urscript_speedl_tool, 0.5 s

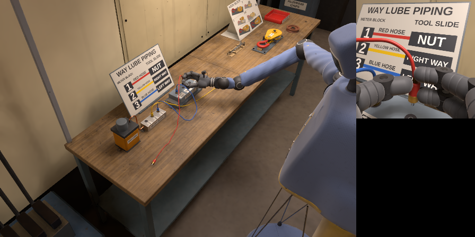R 0 1162 1612, -97 5 25, 25 -2 97, 3, tips 0 -15 159, 15 7 160, -15 13 160. Base. Camera 1294, -2 68 73, 100 2 0

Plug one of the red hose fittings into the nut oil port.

speedl(in_tool([-0.001, 0.000, 0.001, -0.04, 0.02, 0.02]), a=5)
rq_move(255)
set_thumb([0.000, -0.007, 0.007])
set_index([0.000, 0.005, 0.006])
set_middle([0.000, 0.007, 0.006])
set_base([0.000, 0.000, 0.000])
